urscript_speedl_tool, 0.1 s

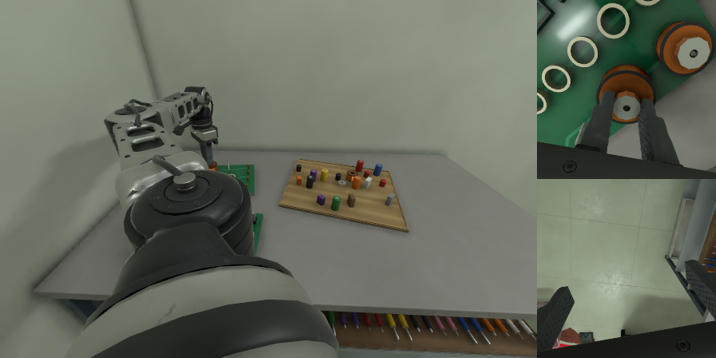R 358 32 -178, 0 100 0, -31 0 95, 110. L -214 348 654, 0 100 0, -61 0 79, 24. Base. Head 72 33. Camera 406, 0 55 84, 100 0 0

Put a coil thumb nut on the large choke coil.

speedl(in_tool([0.000, 0.000, 0.000, 0.00, 0.00, 0.00]), a=5) # right
rq_move(0) # right
speedl(in_tool([0.000, 0.000, 0.000, -0.01, -0.01, 2.07]), a=5) # left
rq_move(254) # left
set_base([0.000, 0.000, 0.00])
set_head([0.00, 0.00])
